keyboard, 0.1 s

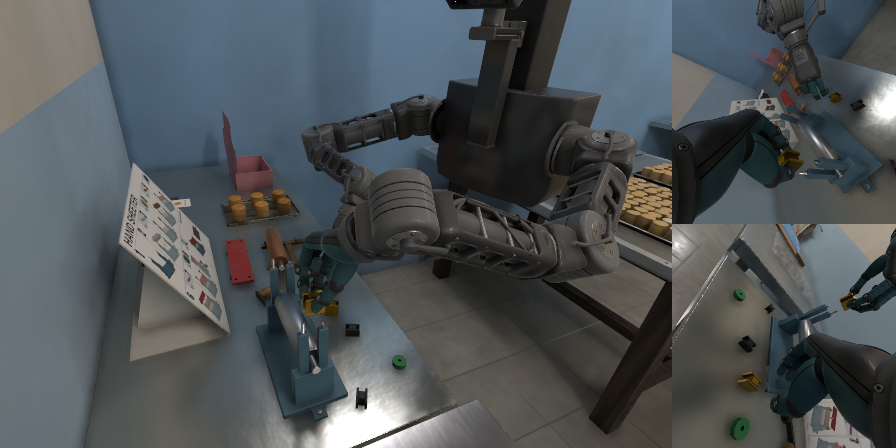R -3 497 659, -41 91 2, -7 0 -100, 34, tips 15 22 124, 24 71 126, 6 71 125, -10 40 66. L -24 361 432, -38 91 -16, 38 0 -92, 14, tips 15 -33 124, 24 -62 125, 5 -62 124, -10 -43 56. Base. Camera 588, 1 48 88, 100 -3 0

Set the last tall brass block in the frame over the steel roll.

R> d1 f6 s1 x1 L> f2 s1 x14
